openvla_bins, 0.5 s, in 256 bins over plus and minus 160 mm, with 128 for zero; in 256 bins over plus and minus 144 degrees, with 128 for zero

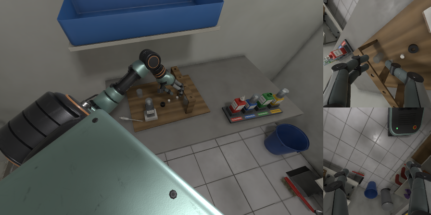R 517 358 368, 0 57 82, -77 -53 37, 126, tips 0 -75 146, 12 74 147, -12 74 147. L 73 -76 711, 51 49 70, -80 -2 60, 36, tips 0 27 145, 12 -26 147, -12 -26 147. Base. Head 40 55. Camera 691, 0 -57 -82

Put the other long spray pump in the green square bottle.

128 128 128 128 128 128 255 128 128 128 128 128 128 128 128 128 30 146 157 103 113 114 74 128 128 128 128 128 128 128 128 128 128 128 128 128 128
